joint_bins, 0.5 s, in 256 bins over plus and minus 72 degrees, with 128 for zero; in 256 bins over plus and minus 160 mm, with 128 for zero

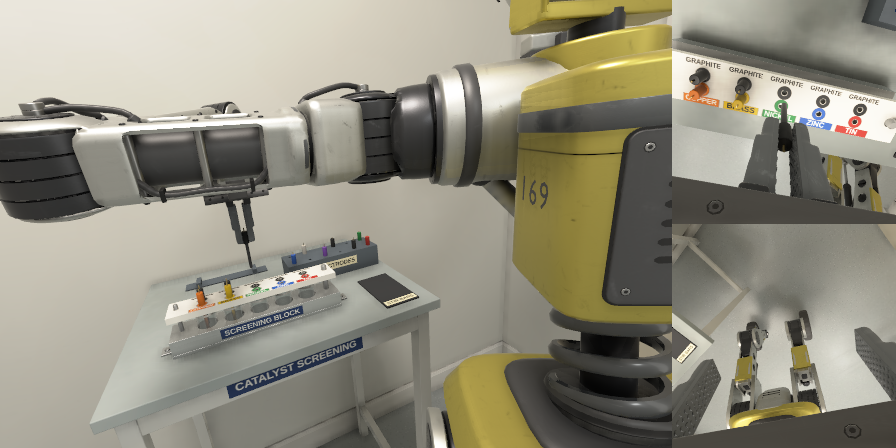R joints 137 33 -105 97 -50 97 -119, 384 -126 369, 0 0 -100, 0 -100 0, 110. L joints 89 123 -77 127 -82 99 37, 190 478 187, 0 0 -100, 53 -85 0, 11. Torso joints 439. Base. Camera -318 195 346, 94 19 -27, 17 -98 -11

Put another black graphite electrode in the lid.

128 128 128 128 128 128 128 255 125 130 117 130 121 116 127 18 128 128 128 128
